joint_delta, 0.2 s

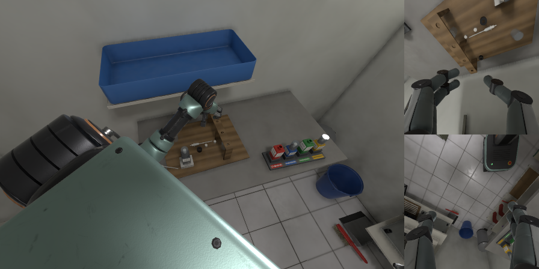R joints -6 77 124 76 -92 -57, 373 -402 369, 0 0 -100, 0 100 0, 126, tips 0 -75 146, 12 74 147, -12 74 147. L joints 7 19 115 7 -97 -58, 517 357 302, 41 20 -89, -46 89 -2, 43, tips 0 31 145, 12 -30 146, -12 -29 146. Torso joints 925. Base. Head 40 55. Camera 105 49 875, 44 37 -82, 64 -77 0

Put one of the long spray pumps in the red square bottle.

R506488494495490493500i500500500m500500500 L503493497493498496501t500500500i500500500m500500500 B488512503 E499500
